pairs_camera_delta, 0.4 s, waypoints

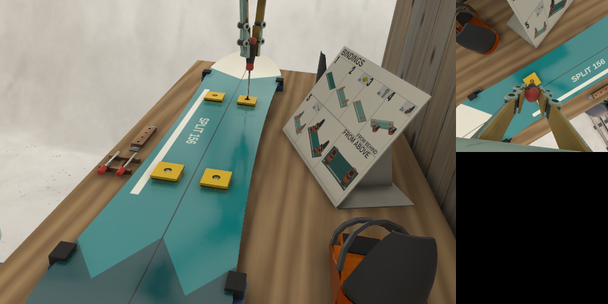R 70 -322 1305, -3 91 42, -76 25 -59, 32. Base. Camera 483, 7 -89 -46

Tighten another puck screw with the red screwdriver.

position x=+3 y=+0 z=+2 rotation rx=-2.1 ry=+30.5 rz=+15.4 grip=-8 | base forward=+0 left=+0 turn_left=+0.0
